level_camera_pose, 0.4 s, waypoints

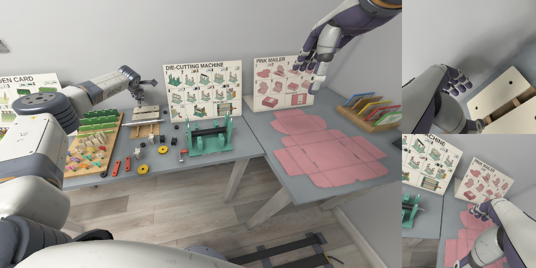R 232 136 308, 0 100 0, 23 0 97, 96, tips 15 -12 123, 21 106 124, 4 106 125, -13 107 122, -28 104 102. L -350 461 693, -19 98 -3, 18 1 -98, 59, tips 15 -10 124, 21 -83 126, 4 -84 125, -13 -84 122, -27 -86 109. Base. Camera 540, 0 72 69, 100 0 0
R558534327500600500523500597096t500500500i500500500m500500500r500500500l500500500 L412615423481598497518501402059t500500500i500500500m500500500r500500500l500500500 B500500500

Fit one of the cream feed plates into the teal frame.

L411618425481598498518501402059m500499500r500499500
